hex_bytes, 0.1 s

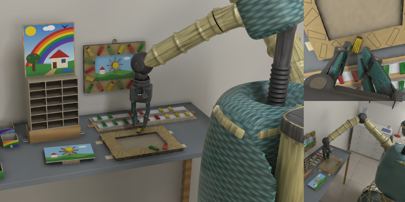R -15 809 1778, 0 100 -1, -99 0 12, 28. Base. Camera 1641, 1 38 93, 100 -4 0

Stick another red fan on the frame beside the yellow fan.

6EE79B7F98017FA637BBF800800800
